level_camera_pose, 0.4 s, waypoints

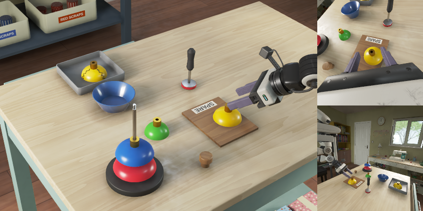R 227 800 1078, -70 63 33, 43 0 90, 60. Base. Camera 883, 1 61 79, 100 -2 0
R557700519430563533543500590060 B500500500

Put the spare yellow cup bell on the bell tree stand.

R552708522430563533543500590035
